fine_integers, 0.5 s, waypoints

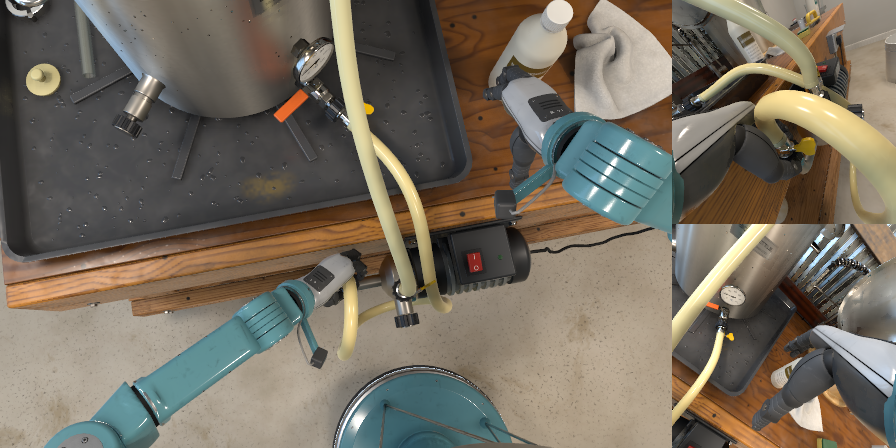R 561 -86 1114, 0 0 -100, 100 0 0, 96, tips 15 -12 123, 21 106 124, 4 106 125. L 445 125 784, -9 -26 -96, -70 70 -12, 31, tips 15 -23 124, 24 -68 125, 5 -70 125. Camera 373 157 1783, 18 -3 -98, -19 -98 0
56077,-8571,111429,22213,22206,-8,9600,1500,-1199,12308,2123,10561,12426,403,10631,12534,44457,12515,78358,10986,-27252,3105,3123,1481,-2281,12412,2447,-6846,12521,539,-6962,12512

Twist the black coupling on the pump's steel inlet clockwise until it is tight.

56065,-8582,111453,22218,22211,1,9600,1500,-1198,12309,2123,10560,12426,403,10630,12534,44655,12477,78158,5872,-28498,2325,1631,1783,-5243,11467,2227,-5439,12117,545,-5405,11997
